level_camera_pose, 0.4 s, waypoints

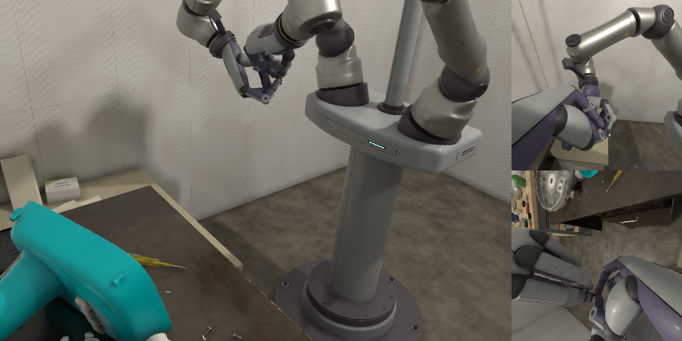R 83 340 999, 99 4 -12, -10 85 -51, 0, tips 18 42 113, 24 57 114, 6 32 81, -11 28 72. L 62 307 980, 25 82 52, 86 6 -51, 0, tips 17 -41 137, 23 -60 137, 5 -56 137, -11 -28 78. Camera 1340, 3 49 87, 100 -5 0
R521585500599504488490585449000t500500500i500500500m500500500r500500500 L515577495525582552586506449000t500500500i500500500m500500500r500500500

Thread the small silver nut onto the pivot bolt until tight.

Rt500503498i500498500m500500499r500500499 L516577495526581553569523431001t500495498i500504499m500503498r500500496
